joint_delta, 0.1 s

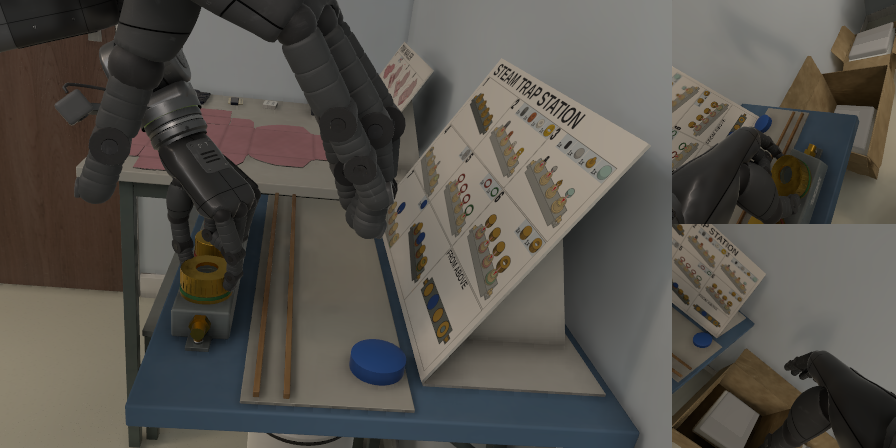R joints 107 60 -55 99 -100 104 -147, 474 -339 282, 0 0 -100, 100 0 0, 96, tips 15 -12 123, 21 106 124, 4 106 125, -13 107 122, -28 104 102. L joints 111 26 -102 114 71 -57 56, 446 -22 60, 1 1 -100, -76 65 0, 29, tips 13 -17 124, 14 -78 125, 6 -45 63, -10 -42 56, -22 -42 51. Torso joints 244. Base. Camera 478 -603 386, 15 90 -41, 99 -12 11

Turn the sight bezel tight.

R499501500502500500500500 L485523506471602573277485t503476494i504526494m500500500r499499499l501501501 B500500500
